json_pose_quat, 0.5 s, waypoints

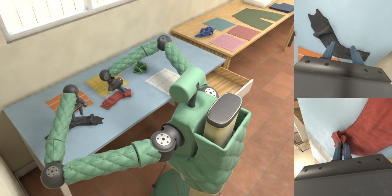R 702 -112 834, -45 -42 -79, 59 52 -61, 6. L 679 340 932, 0 0 -100, -7 100 0, 50. Base. Camera -353 895 2031, 48 -58 -66, -78 -63 -1
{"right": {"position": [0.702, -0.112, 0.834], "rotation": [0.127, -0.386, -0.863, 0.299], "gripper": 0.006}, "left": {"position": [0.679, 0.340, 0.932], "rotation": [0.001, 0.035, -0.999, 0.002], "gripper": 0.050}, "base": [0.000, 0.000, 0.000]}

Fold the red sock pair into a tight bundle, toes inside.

{"right": {"position": [0.698, -0.115, 0.838], "rotation": [0.128, -0.386, -0.863, 0.300], "gripper": 0.024}, "left": {"position": [0.679, 0.340, 0.931]}}
